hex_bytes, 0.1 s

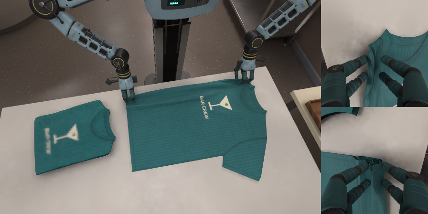R -160 821 424, 6 93 -36, -16 37 92, 22, tips 18 -18 131, 19 20 130, -19 21 130, -19 -15 130. L 426 822 527, 6 93 -37, 16 -37 -92, 22, tips 19 20 131, 19 -19 130, -19 -20 130, -19 17 130. Base. Camera 852, -1 91 41, 100 1 0

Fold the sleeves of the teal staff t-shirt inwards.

800800800800800800A528008228048008008008007F47FF80083A811800800800800800800A328007E07FF8008267FE8008117F88007C87FD800800800
